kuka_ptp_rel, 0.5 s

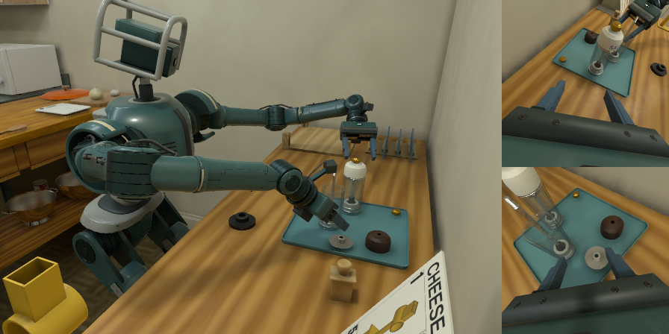R joints 108 34 -115 92 -73 30 -4, 583 -45 76, 41 59 -70, 82 -58 0, 72. L joints 74 49 -51 59 117 -84 115, 599 297 120, 24 -78 -58, -95 -30 1, 73. Torso joints 258. Base. Camera 702 -816 528, -36 85 -39, 92 39 0

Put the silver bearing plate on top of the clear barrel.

R: PTP_REL {A1 0.47, A2 -4.49, A3 -4.18, A4 -4.45, A5 -1.88, A6 -3.00, A7 6.33}
L: PTP_REL {A1 0.10, A2 0.06, A3 0.03, A4 0.08, A5 0.02, A6 -0.07, A7 0.11}
SET_torso({t1 -1.1})
